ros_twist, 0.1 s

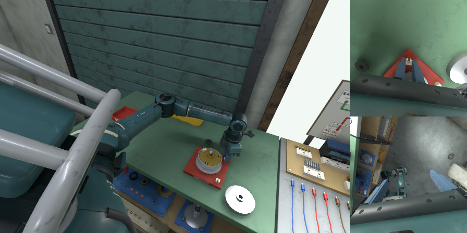R 384 -318 322, 0 0 -100, 0 -100 0, 110. L 553 307 38, 0 0 -100, -17 -99 0, 16. Base. Camera 202 -155 633, 17 80 -58, 98 -18 4

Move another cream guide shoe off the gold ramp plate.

right_twist: {linear: {x: 0.000, y: 0.000, z: 0.000}, angular: {x: 0.00, y: 0.00, z: 0.00}}
right_gripper: {position: 0.110}
left_twist: {linear: {x: 0.000, y: 0.000, z: 0.000}, angular: {x: 0.00, y: 0.00, z: 0.00}}
left_gripper: {position: 0.031}
cmd_vel: {linear: {x: 0.000, y: 0.000}, angular: {z: 0.00}}
